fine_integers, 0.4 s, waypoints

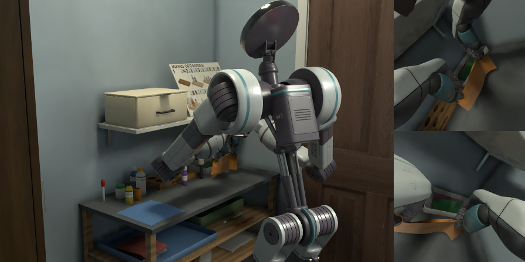R 753 -278 134, 13 5 -99, 99 -2 13, 0, tips 24 54 153, 30 73 153, 6 63 155. L 700 -142 128, 22 10 -97, -95 24 -19, 0, tips 21 -49 154, 30 -66 156, 6 -65 155. Base. Camera -1296 1068 718, 86 -47 -19, -48 -88 0
75313,-27800,13443,21996,21612,1960,0,2405,5354,15283,3029,7346,15340,620,6318,15522,70045,-14225,12797,-17991,22708,-842,0,2063,-4874,15449,3049,-6581,15589,589,-6458,15514,0,0,0

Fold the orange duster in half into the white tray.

79206,-29857,13386,23274,19964,2698,0,2257,6545,14836,3004,7012,15233,667,5670,15206,74015,-16462,12556,-17182,22580,-1061,0,2280,-6658,14863,2922,-5209,15091,635,-5929,15237,-10,2,2
